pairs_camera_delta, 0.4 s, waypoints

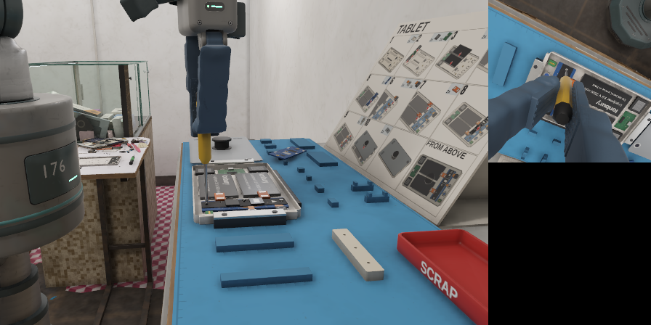R -45 -42 466, 1 97 26, -30 -24 92, 12. Base. Camera 203, 0 -97 -26

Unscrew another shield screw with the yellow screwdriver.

position x=-6 y=+4 z=-1 rotation rx=-0.3 ry=-53.0 rz=-13.9 grip=-9 | base forward=+0 left=+0 turn_left=+0.0
